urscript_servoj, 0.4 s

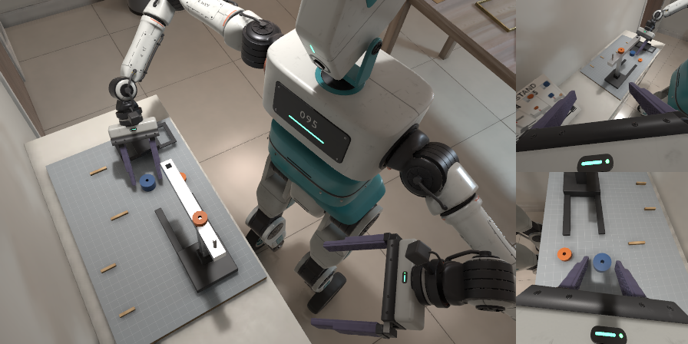R joints 92 90 -123 107 -59 40 -72, 382 -343 49, 26 54 -80, 90 -43 0, 64. L joints 17 73 25 127 -63 87 -10, 363 247 379, 37 -64 -67, -84 -54 5, 128. Torso joints 394. Base. Camera 642 301 1095, -41 -35 -84, -72 70 6
servoj([1.6019, 1.5763, -2.1479, 1.8728, -1.0338, 0.6978, -1.2540]) # right
rq_move(127) # right
servoj([0.2944, 1.2695, 0.4330, 2.2199, -1.1005, 1.5210, -0.1673]) # left
rq_move(0) # left
set_torso([0.394])
set_base([0.000, 0.000, 0.0000])

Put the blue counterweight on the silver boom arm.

servoj([1.5744, 1.5378, -2.1632, 1.8632, -1.0244, 0.6410, -1.2612]) # right
rq_move(195) # right
set_base([0.000, 0.000, 0.0005])
